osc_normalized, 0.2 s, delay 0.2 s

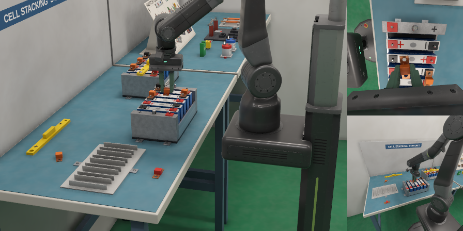R 377 62 158, 1 0 -100, 99 13 1, 21. Base. Camera -181 1769 845, 27 -87 -40, -96 -29 -3

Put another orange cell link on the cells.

[-0.022, -0.013, -0.018, 0.003, -0.001, -0.018, 0.98, 0.000, 0.000, 0.000]
